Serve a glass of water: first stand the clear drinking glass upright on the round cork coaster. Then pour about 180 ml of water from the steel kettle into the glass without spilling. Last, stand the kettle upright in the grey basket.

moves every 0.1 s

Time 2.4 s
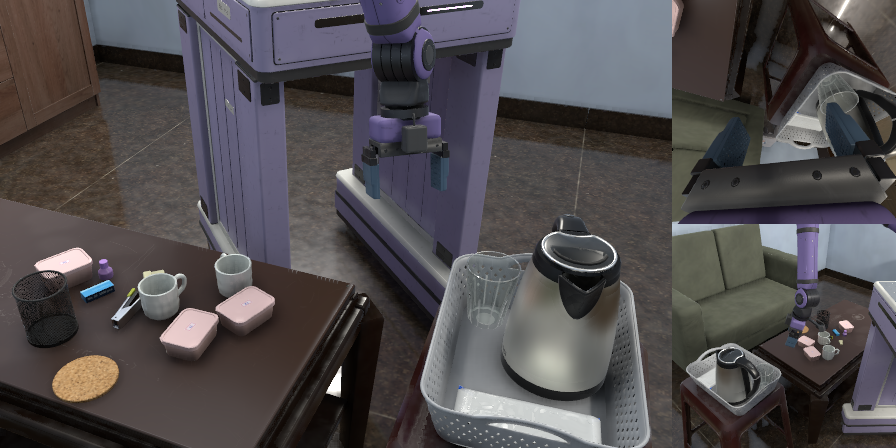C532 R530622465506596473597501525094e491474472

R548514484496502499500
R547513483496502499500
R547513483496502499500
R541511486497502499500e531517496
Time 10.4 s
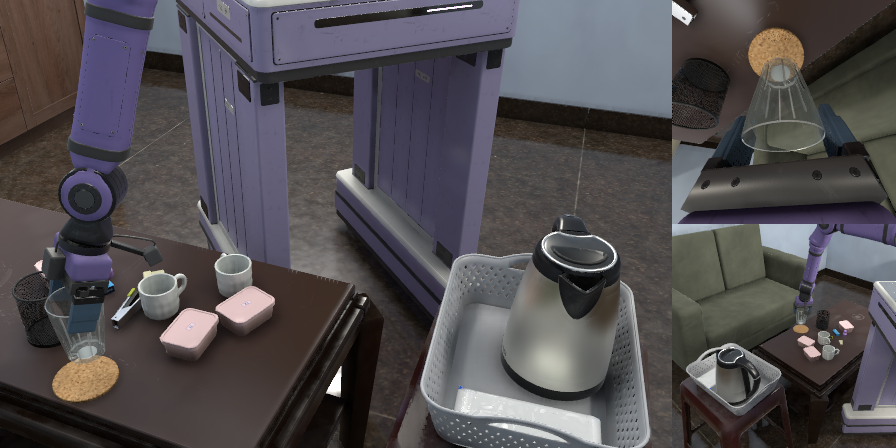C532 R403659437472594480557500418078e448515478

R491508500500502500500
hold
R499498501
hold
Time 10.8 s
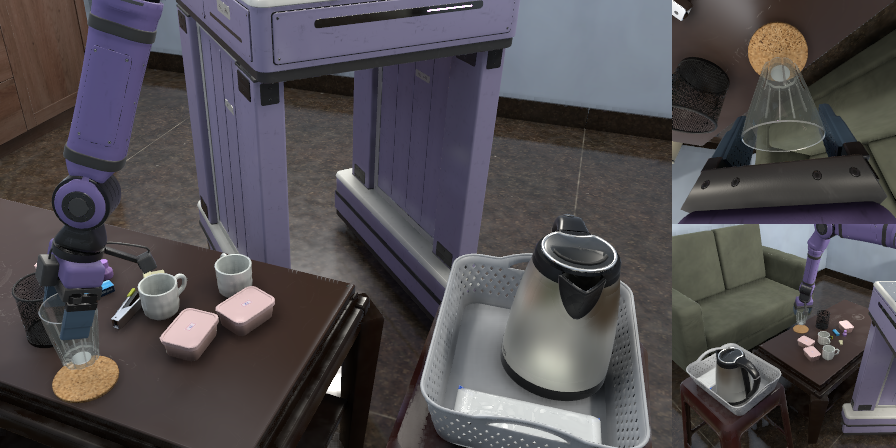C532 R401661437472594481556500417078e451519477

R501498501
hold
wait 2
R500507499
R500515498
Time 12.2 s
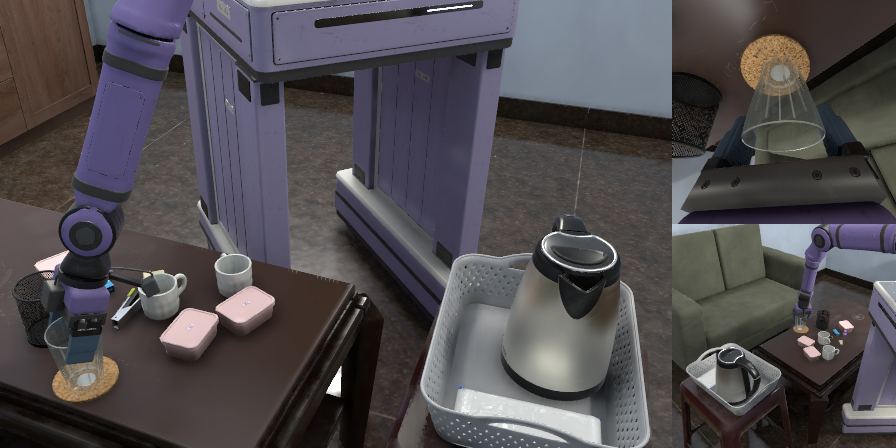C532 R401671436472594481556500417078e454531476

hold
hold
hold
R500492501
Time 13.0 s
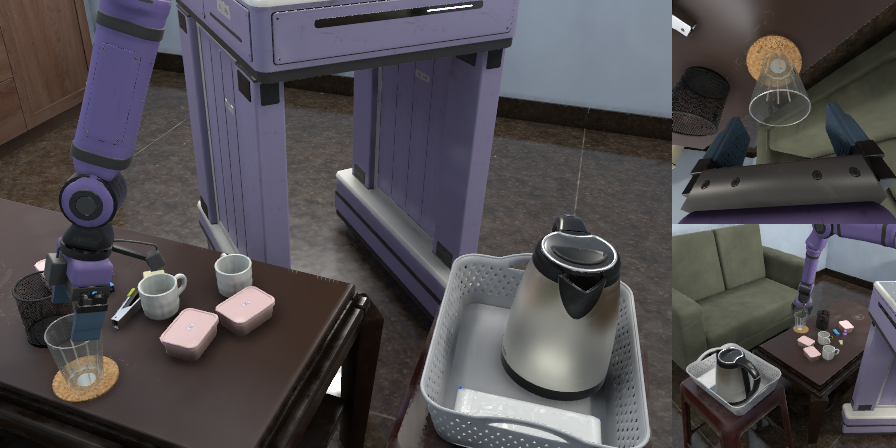C532 R407658437475595482555499416092e454518475

R547478508505507487500
R556487509506508484496
R557489509506508484500
R558489509506508484496e534488491
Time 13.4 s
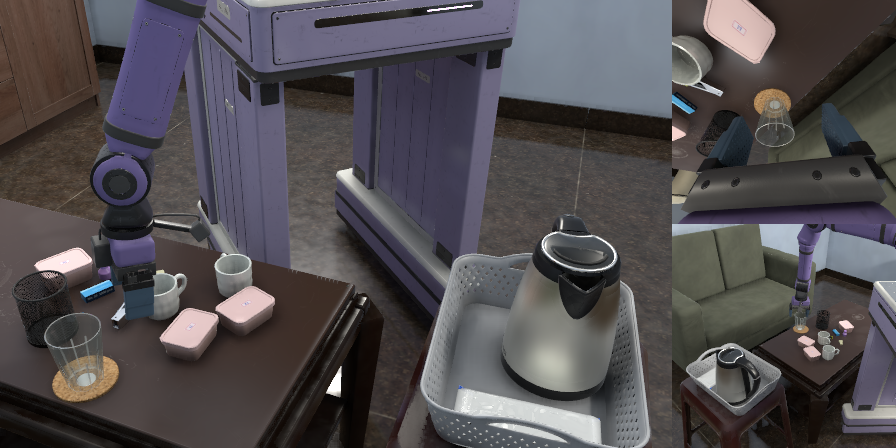C532 R430652441496600492544495410081e470509469

R560489509506508483500e530489493
R559489508506508483496
R559489508506509483500
R559489509506509483496
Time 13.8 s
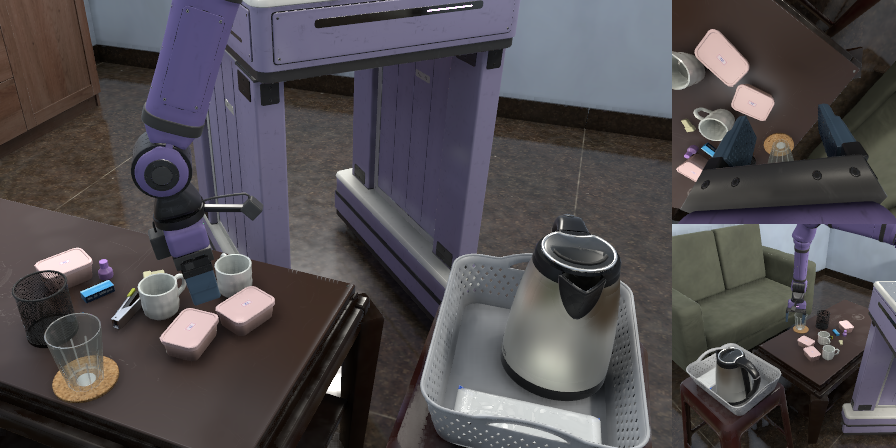C532 R452648444517599499533494406077e480503467

R557489509506508483500
R559489508506508482496
R559488508506508483500e510494499
R558487508506508483497e509495499
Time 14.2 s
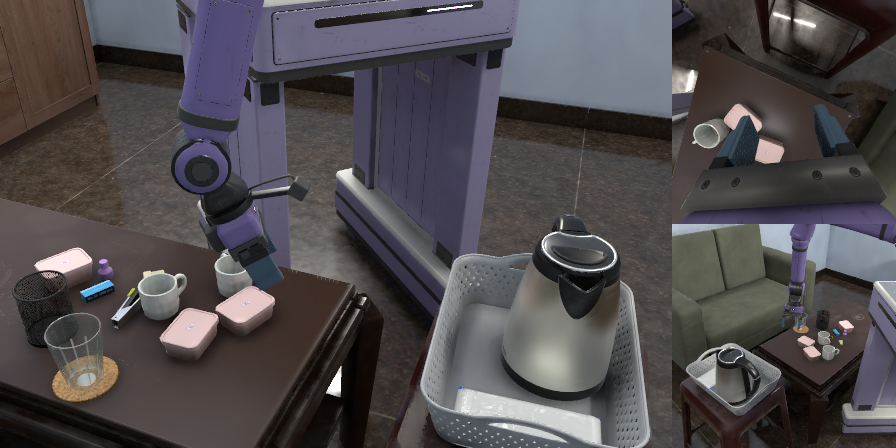C532 R480643448543590505518496402066e484499467

R560487508506508483500
R558488508506508483496
R557488507506508483500
R556487507506508483496
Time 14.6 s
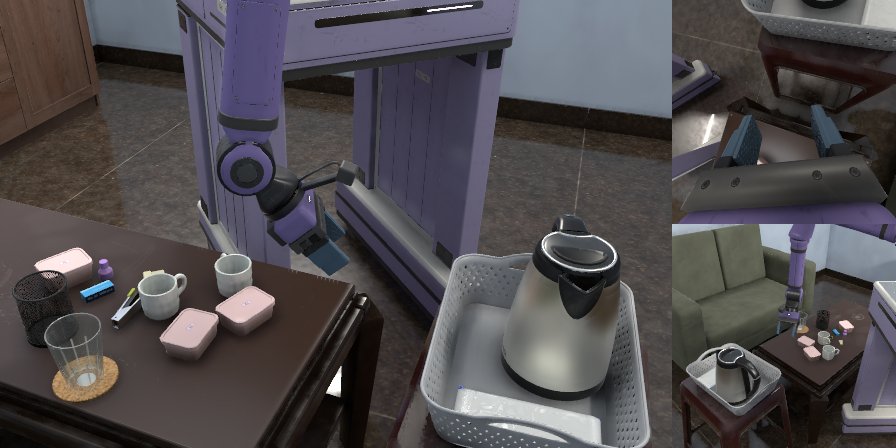C532 R505638451565576506506503400058e485498467

R557487507505508483500
R557487508505508483496e501506499
R556487508506508483500
R557487507506508483496
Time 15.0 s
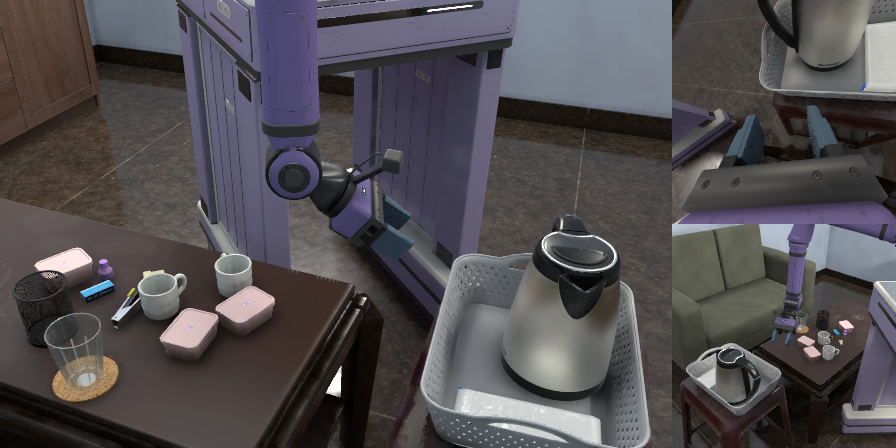C532 R529633454582557503496511401050e486500467

R555488506506508484500
R555489506506508484496
R555491505506509483500
R553495504505509483497
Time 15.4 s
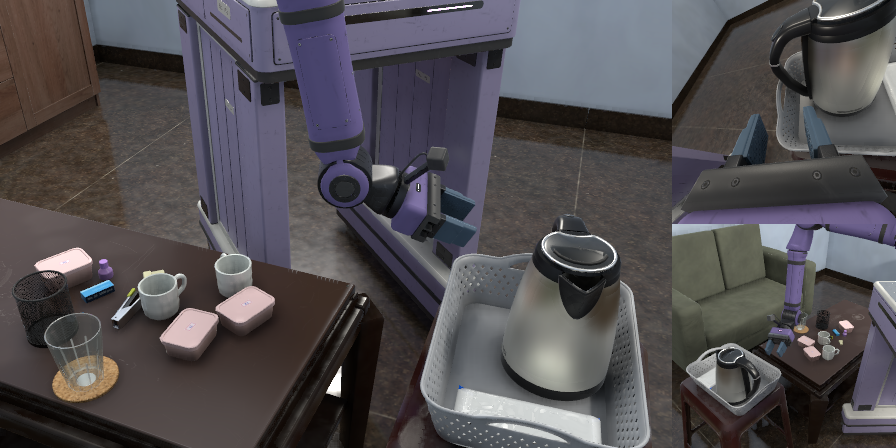C532 R553629456593536496487523403043e485507466

R552498502505508484500
R546500501505507486500
R535501501504505489500
R522501501502504493500
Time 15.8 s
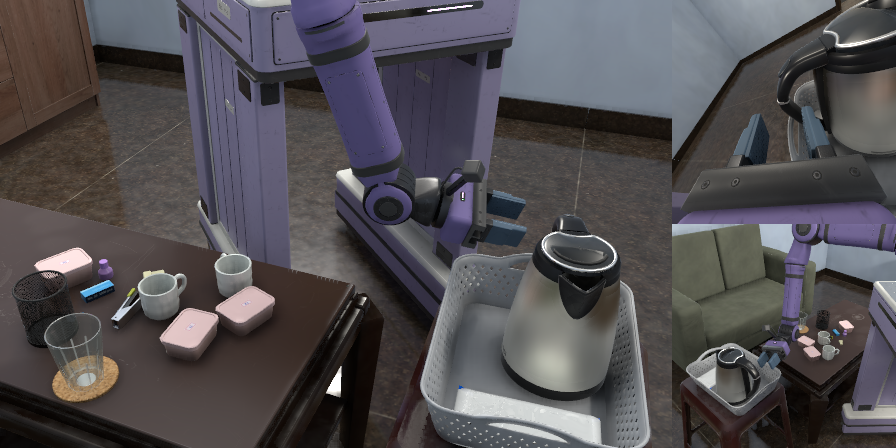C532 R571629456598518489484532407043e487520465

R510500500500502497500
R502500501500501499497
R500499501500500500497
R500499501
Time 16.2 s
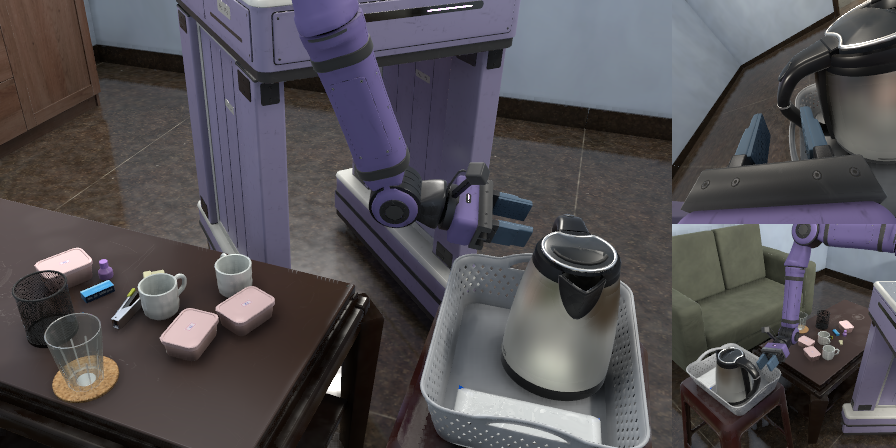C532 R572629456598517488483532407040e487522465

hold
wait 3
R508501499
R516503497
R521504496
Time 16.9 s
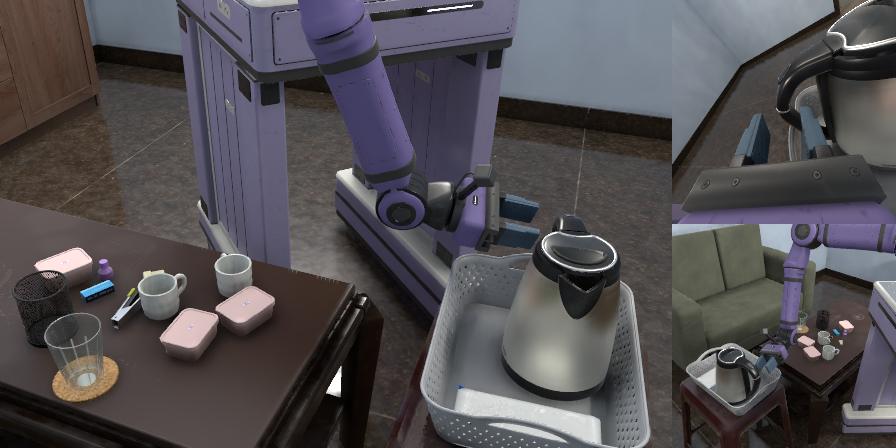C532 R575630455598517488483532407040e490523465

R522503497
R522503498
R520502498e517506499
R518502499
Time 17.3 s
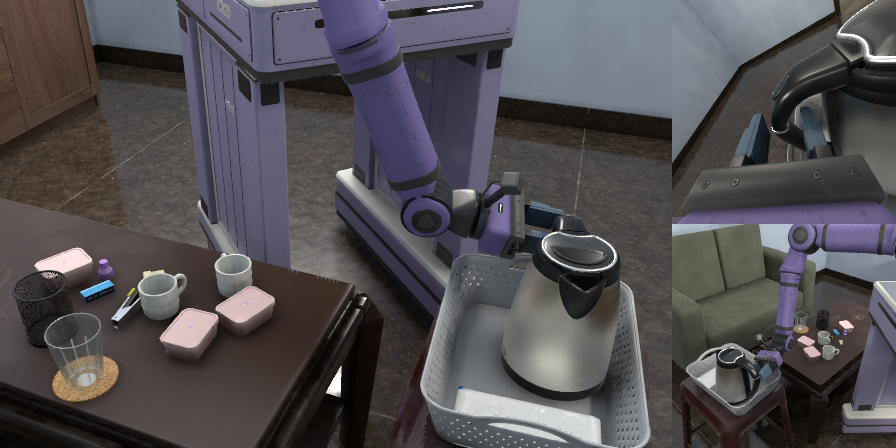C532 R585632454598517488483532407040e496526465

R515501499
R508500499
hold
R500499501
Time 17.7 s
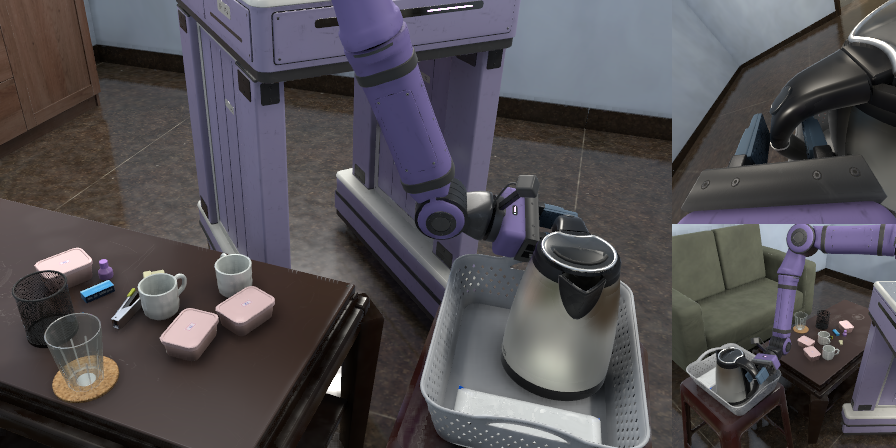C532 R589632453598517488483532407040e499527465

R500499501500500500460
hold
R500499501
hold
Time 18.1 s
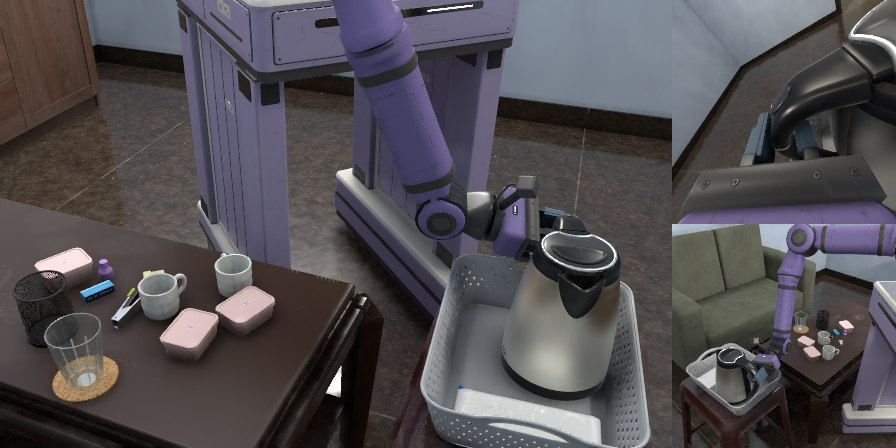C532 R589632453598517489483534407025e499527465

R500499500498500500500
hold
hold
R499499499492500502500
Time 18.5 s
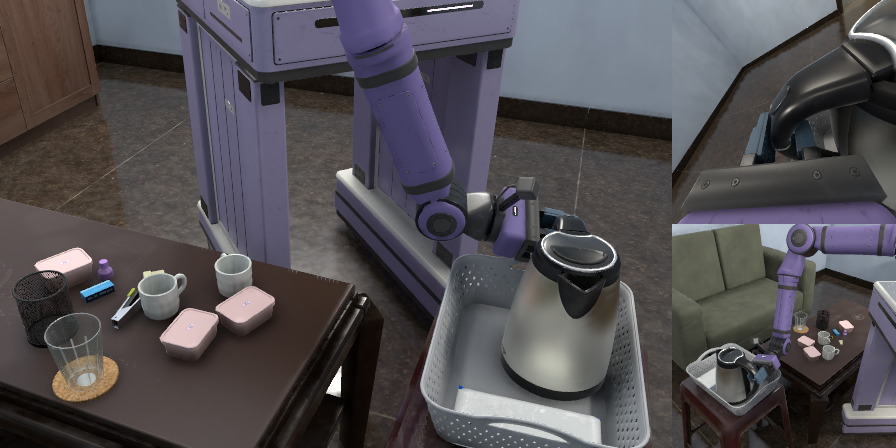C532 R589632453598516489484535408024e499528465

R499500498488500503500
R499499497486501503500
R499497496487500502500
R500493497489500502500
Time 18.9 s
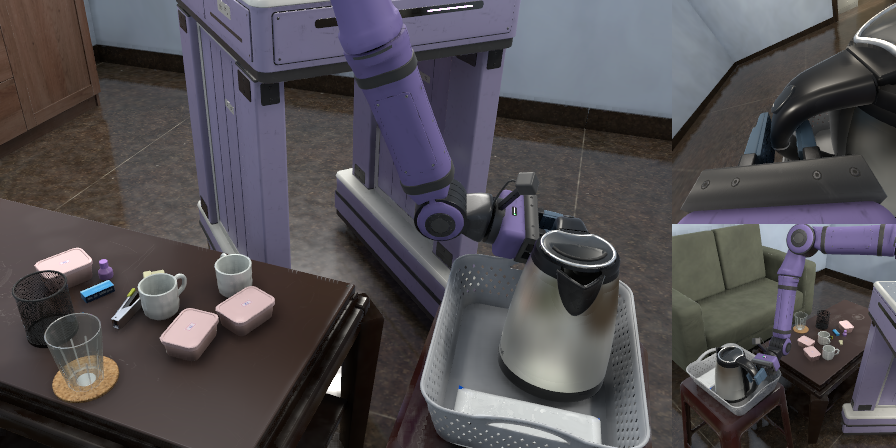C532 R588633452598517487483523404026e499528465

R500490498491500502500
R500486499
R500481499
R500474499
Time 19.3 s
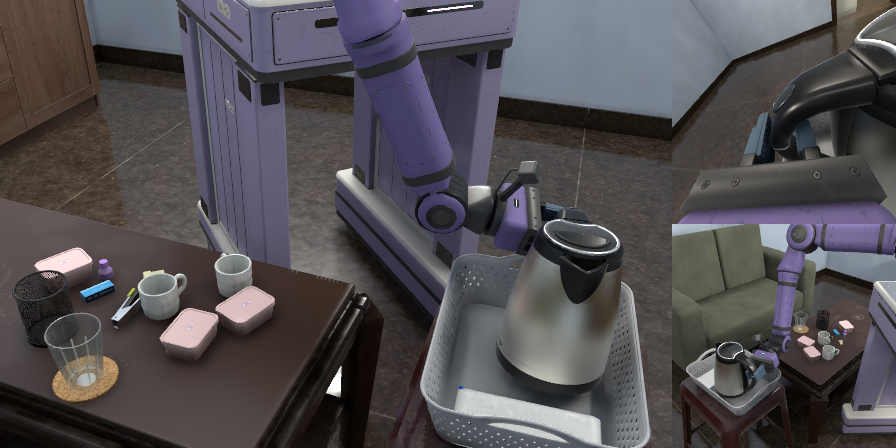C532 R588629451597518486482520404026e498523464

R499465501
R499455501
R500449500
R498448499495501500500
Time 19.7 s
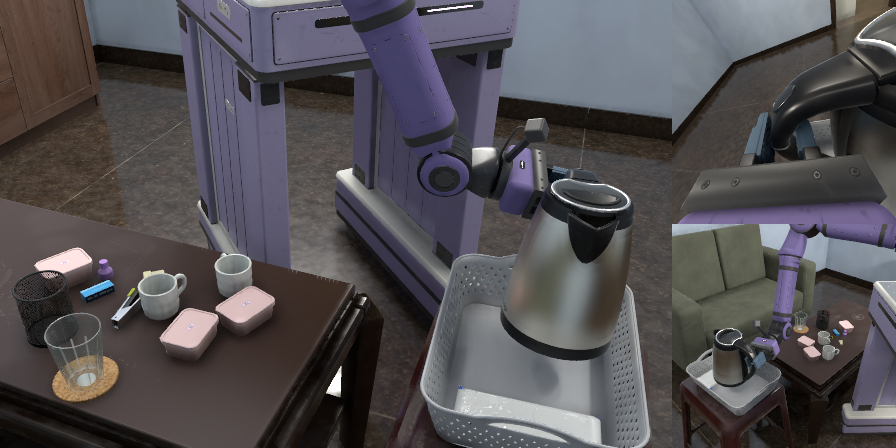C532 R588612451597518486482520404026e495508465

R493450498495503500500
R480462493497509499500
R467475488498514499500
R460486485499517499500
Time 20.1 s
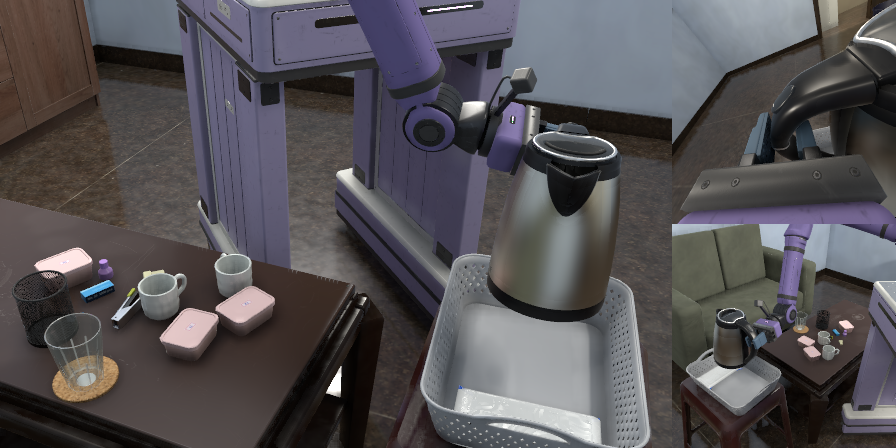C532 R580596448595516474471522407026e486494467

R459490485499519499500
R459492485499519499500
R460492486499518499500
R459492486499518499500
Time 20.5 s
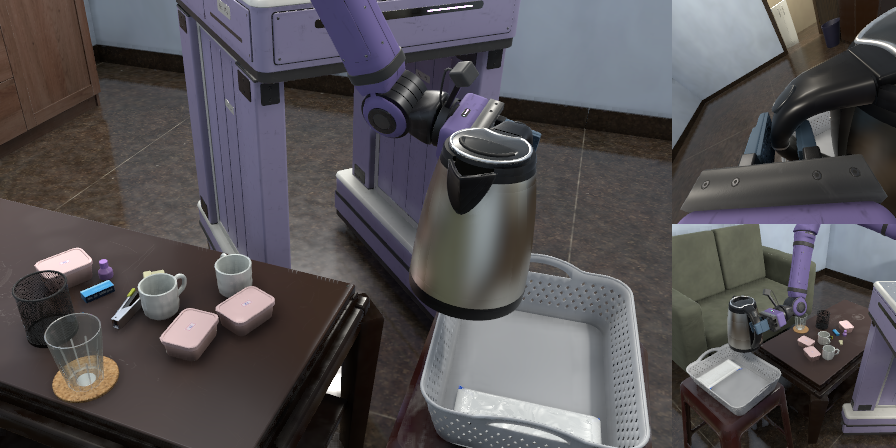C532 R562594441585515449447527420026e473493471

R458492486500518500500
R458492486500518500500
R459493486500517500500
R457496487500517499500
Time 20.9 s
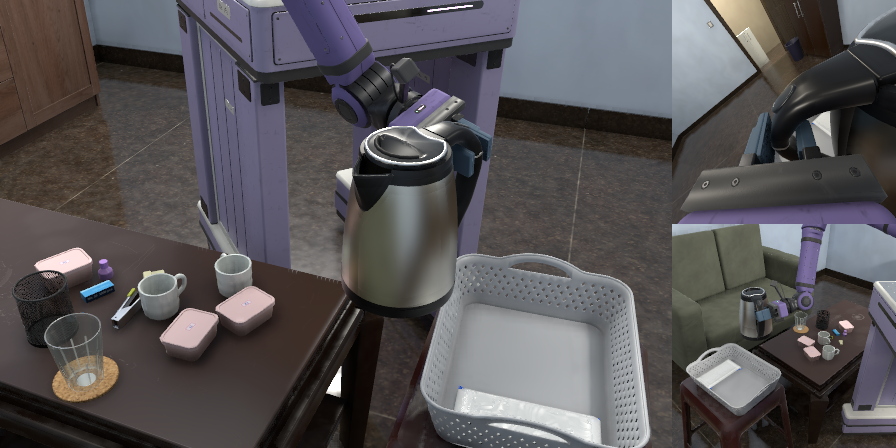C532 R546592436570515430430533436025e461491475

R457498489500516498500
R455501490500516497500
R455504491500515496500e473512510
R455507492500514495500
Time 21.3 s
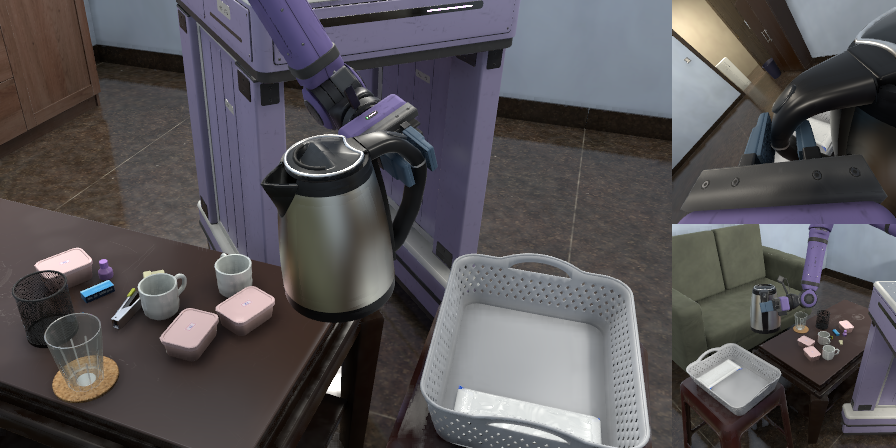C532 R527593430552513416420541456025e450495479

R455509494500513494500
R456511495500512494500
R457513496500511494500
R457513496500511493500
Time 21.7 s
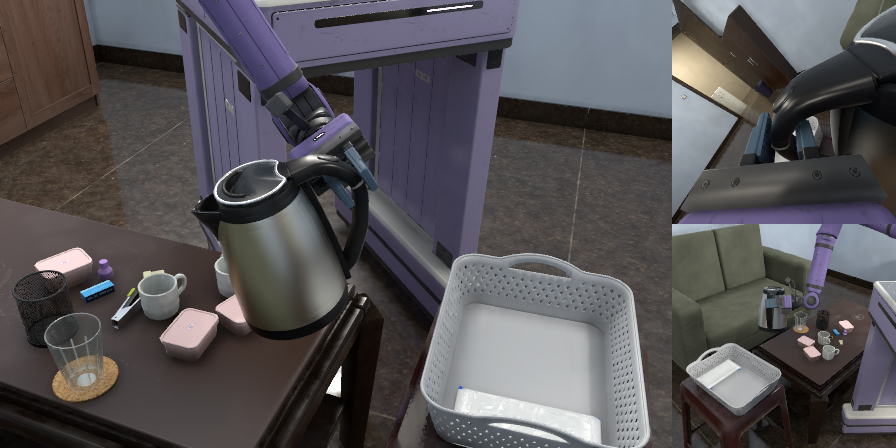C532 R507599427537509408420553473025e437504485

R458513497500511493500
R458514497501511493500
R457513497501510492500
R458513497500510492500
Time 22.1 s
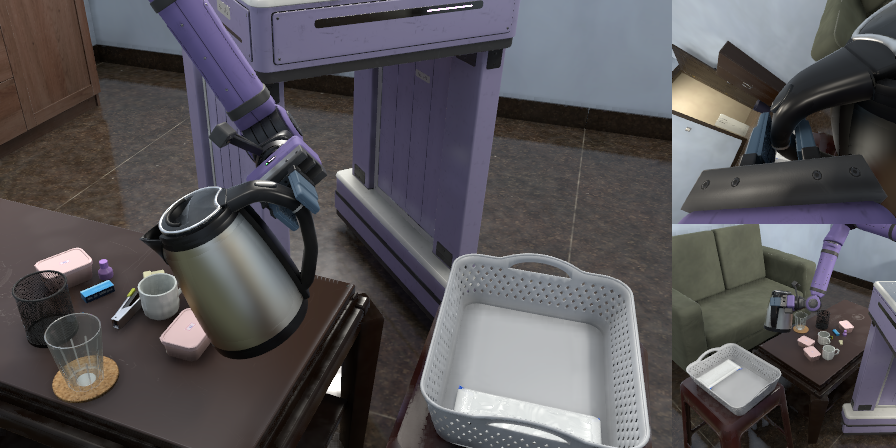C532 R488606425523506403426566487024e427513493

R458513497500511493500
R458514497501511493500
R458514497501510493500
R458513497501510492500
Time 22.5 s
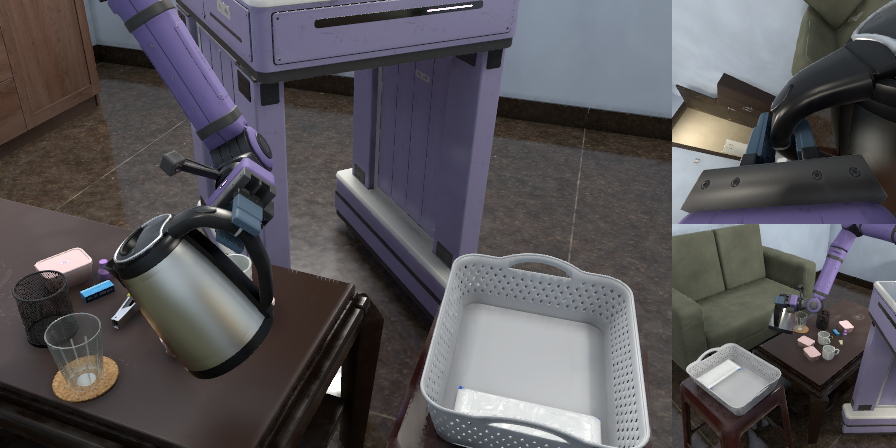C532 R467614423507505400438578500024e419521500

R458513497502511492500
R459513498502511493500
R462512498501510493500
R471508499501507495500
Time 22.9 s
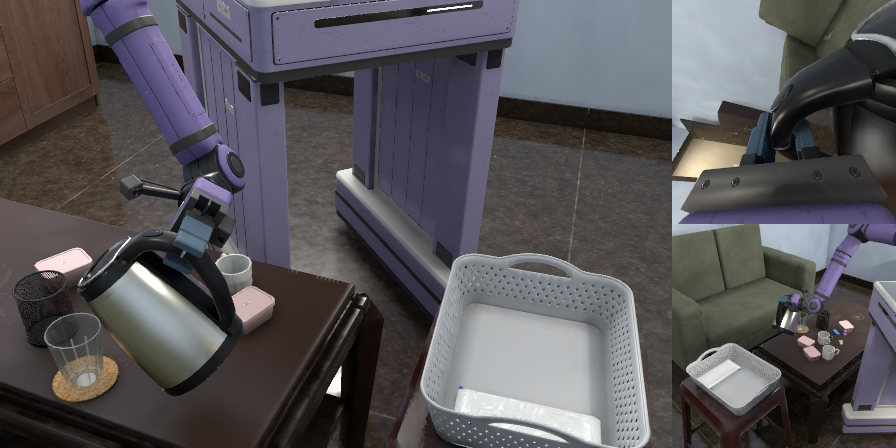C532 R452621421494507400449586509024e413528507

R482504500501504497500
R491500500501503499500
R497498501
hold
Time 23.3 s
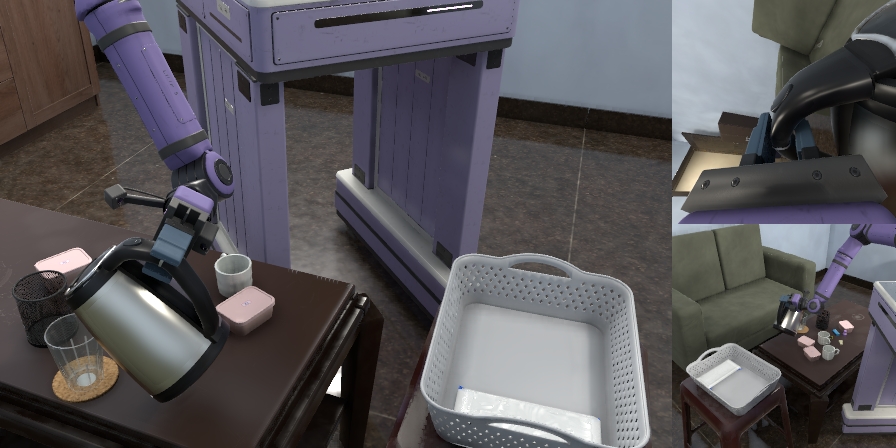C532 R444624421488508401455588513024e412530509

hold
hold
hold
hold
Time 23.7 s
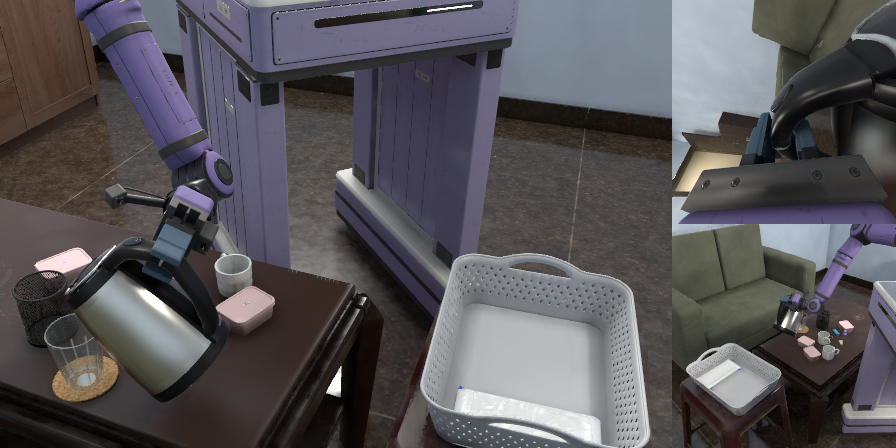C532 R444624421488508401455588513024e412530509

R501496501
R501496501500500502500
hold
hold
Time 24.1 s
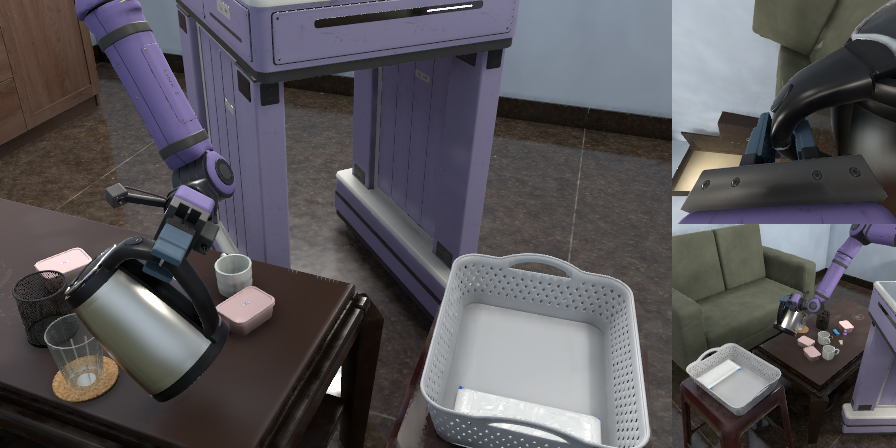C532 R445624421488508401454588513024e412530509

R499496501500500499500
R497496502500500498500
R496497502500500497500
R496497502499500496500
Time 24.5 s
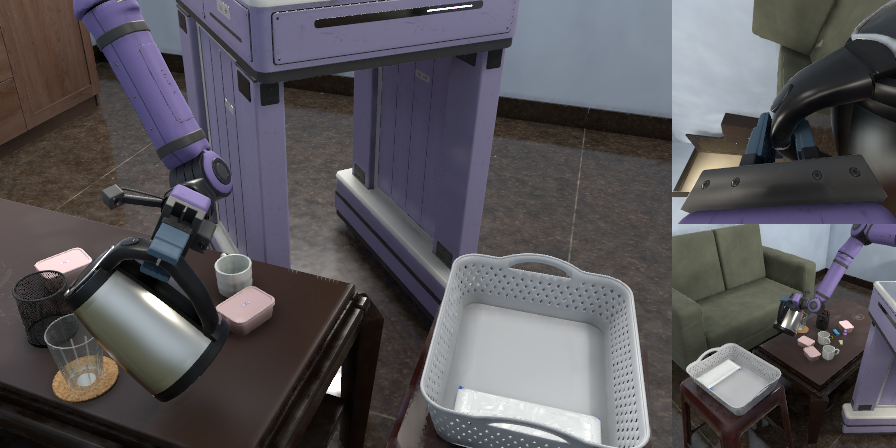C532 R443624421488508401458590512024e411530510

R495496502499500495500
R493496503499500494500
R492496503499500494500
R492497503498500493500
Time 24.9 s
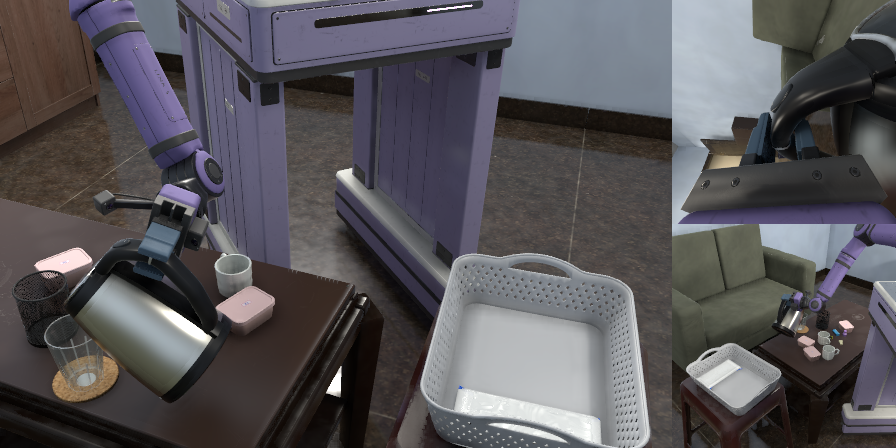C532 R440623421489507401467594510024e409531514

R491498503499500492500
R490498504499500492500
R489495504498500493500
R490495504498500493500
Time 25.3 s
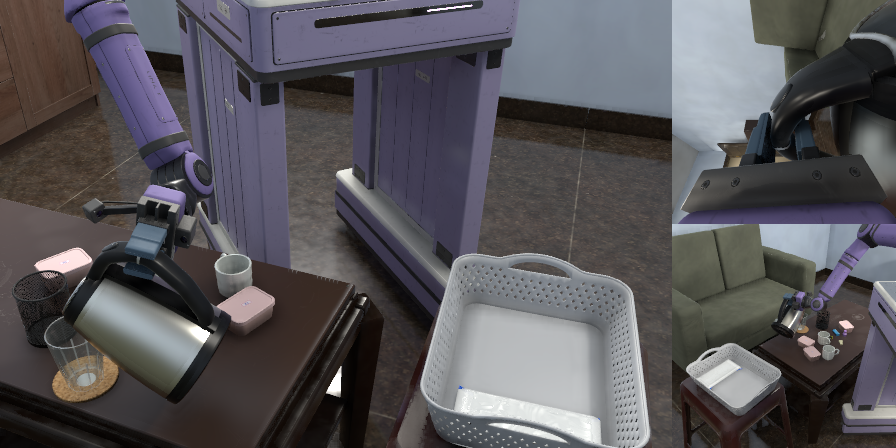C532 R436624422490505401480598507024e406533518

R490494503499500492500
R491492503499500492500
R491491503499501493500
R492492503499501494500
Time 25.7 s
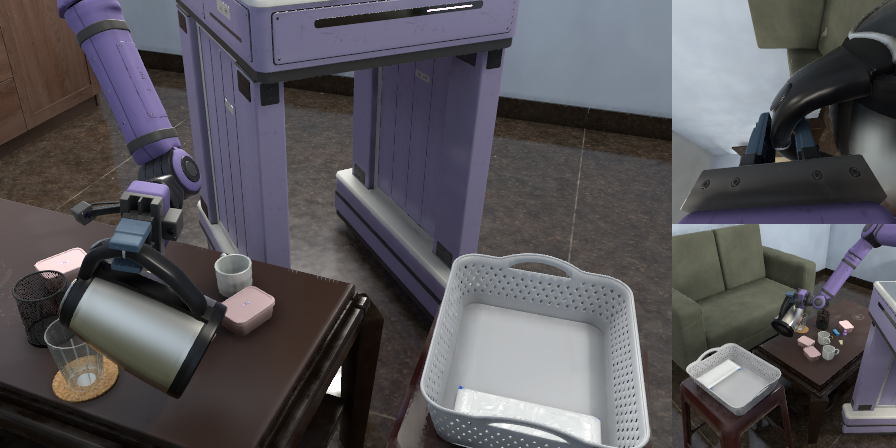C532 R432622423490504401491599505024e404533522

R494493502499500494500
R495493502499500495500
R497494502499500497500
hold
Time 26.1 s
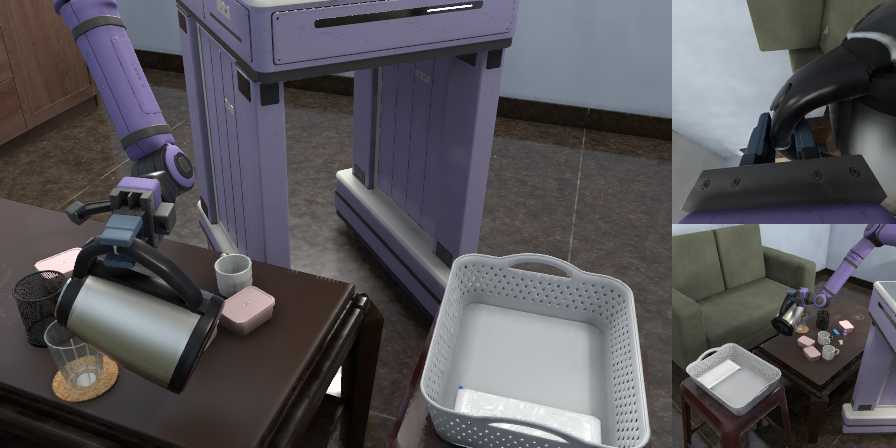C532 R430621424491504401496600504024e402532524

hold
R500496501499500498500
hold
hold
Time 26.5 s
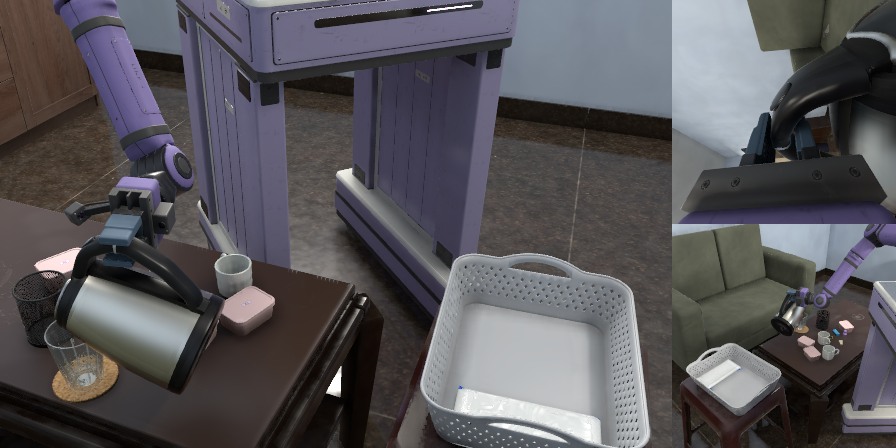C532 R429620424491503400497600504024e402533525

hold
hold
hold
hold
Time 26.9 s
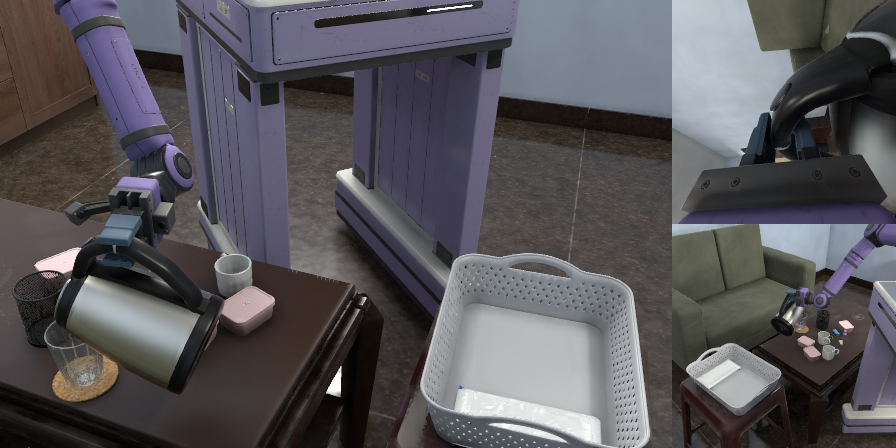C532 R429620424491503400497600504024e402533524

R499496501499500498500
R498495502499500497500
R497494502500500496500
R497494502500500496500
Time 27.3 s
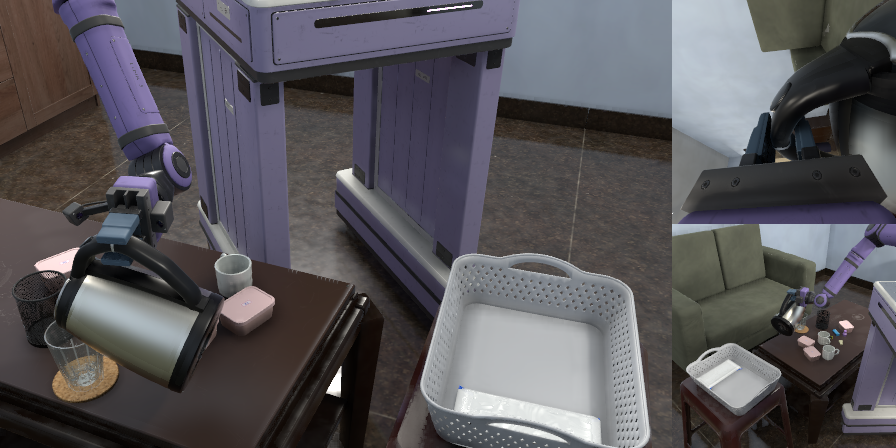C532 R429620424491504400500600504024e402532525

R497494502499500497500
R497495502499500497500
R497494501499500497500
R497495501499500497500
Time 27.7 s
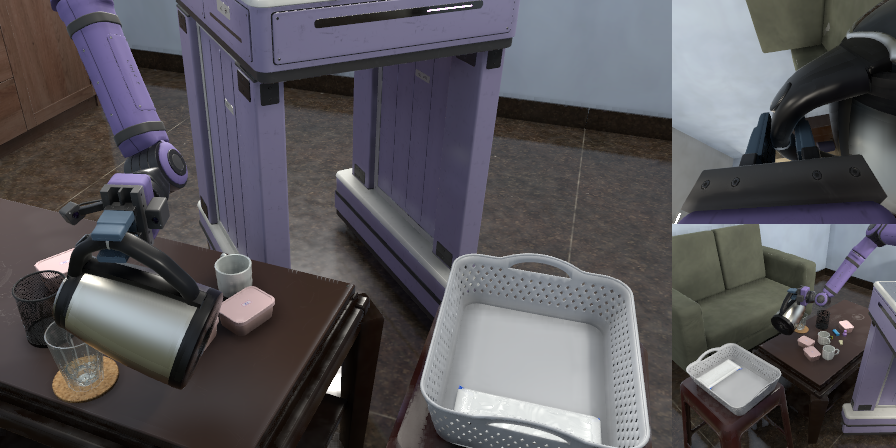C532 R427619424491503400503600503024e401532527

R498496502499500497500
R499496502
hold
hold
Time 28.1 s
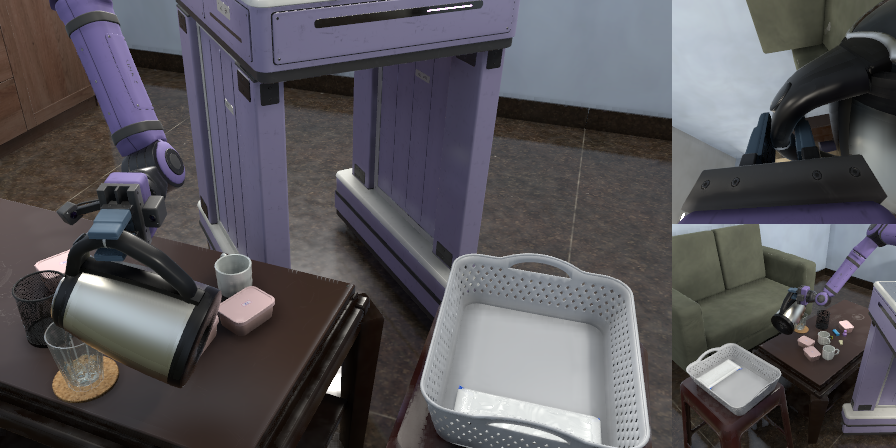C532 R426619424491503400504600502024e401532527

hold
hold
hold
hold
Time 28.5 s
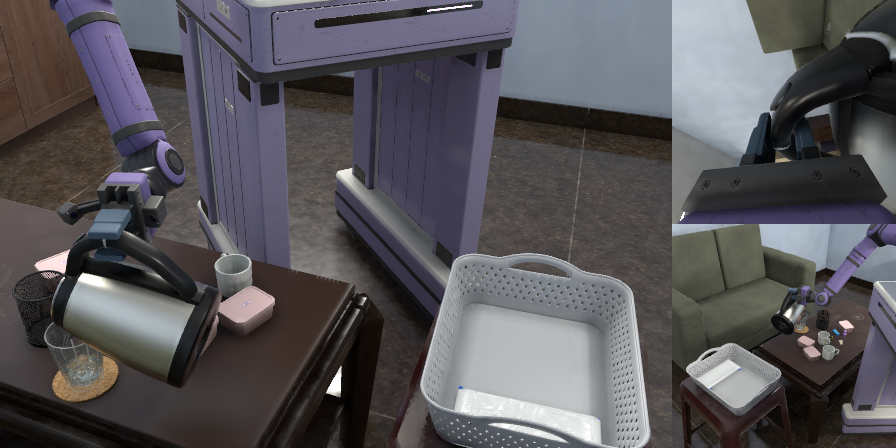C532 R426619424491503400504600502024e401532527

R499496501499500497500
R498495502
R497495502500500497500
R497495502500500496500
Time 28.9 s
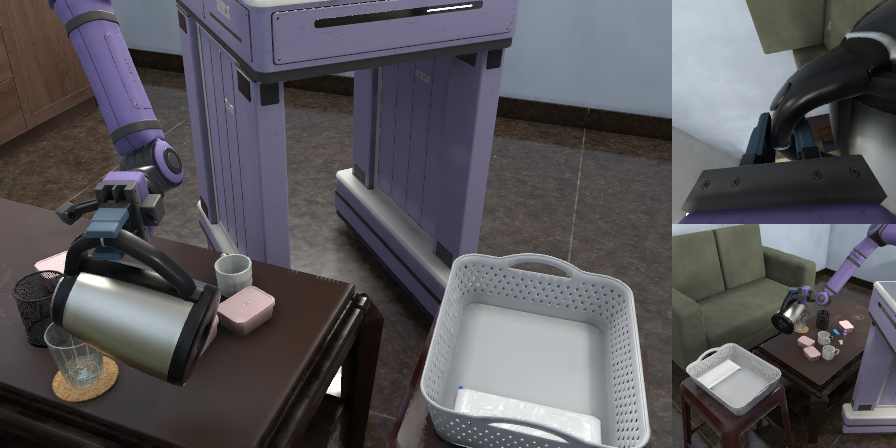C532 R426618425491503400507600502024e400532528

R497495502499500496500
R497495502498500497500
R497495501499500497500
R497495501499501496500
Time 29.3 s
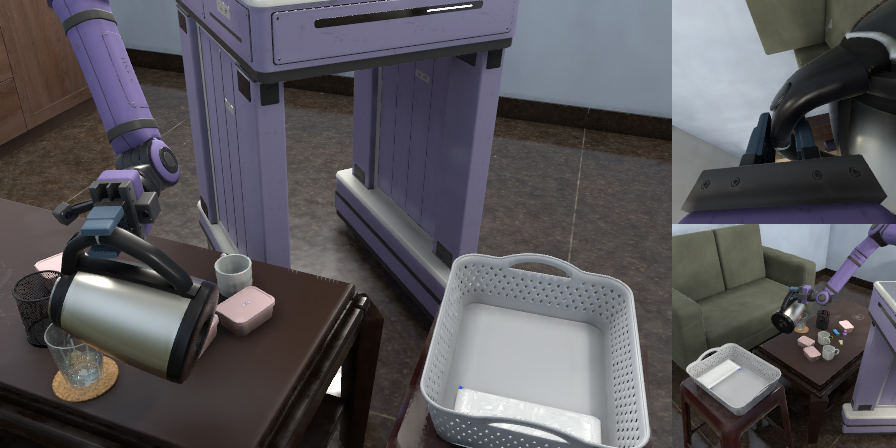C532 R424618425492502400510600501024e400532529

R498495502
hold
hold
hold
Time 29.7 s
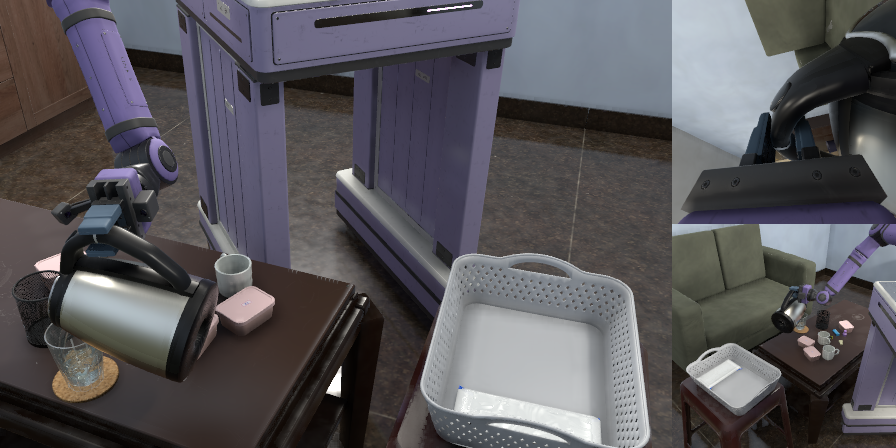C532 R424617425491502400511599501024e399532530

hold
hold
hold
hold
